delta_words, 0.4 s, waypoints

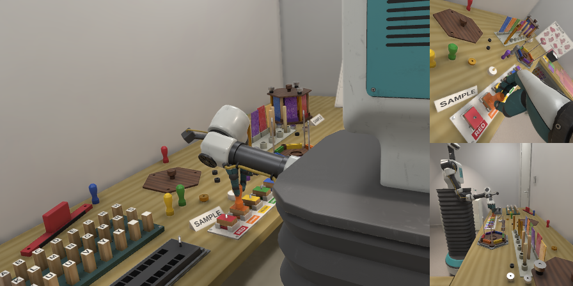R 12 461 1008, -1 100 -1, 22 1 97, 14, tips 15 30 124, 23 61 125, 5 59 125, -10 43 56, -22 42 51. Base. Camera 546, -3 32 95, 99 10 0

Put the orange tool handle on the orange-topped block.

R left 1 down 2 cw 50 tipright 1 close 14t503525491i498487495m500488495r500500500l501499501
